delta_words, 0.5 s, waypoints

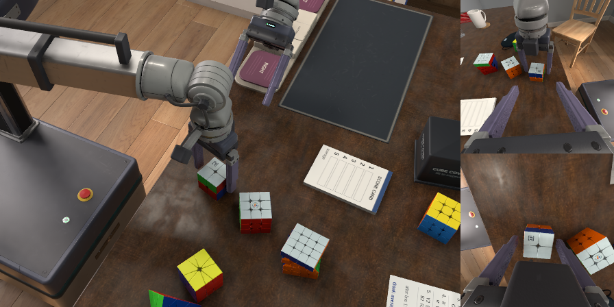R -32 781 528, 0 100 0, 75 0 -66, 72. L 30 683 648, -37 59 -72, -89 0 46, 72. Camera 1573, 0 80 59, 100 0 0

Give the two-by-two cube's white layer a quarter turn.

R right 0 tipaway 0 close 42 L right 0 tipaway 0
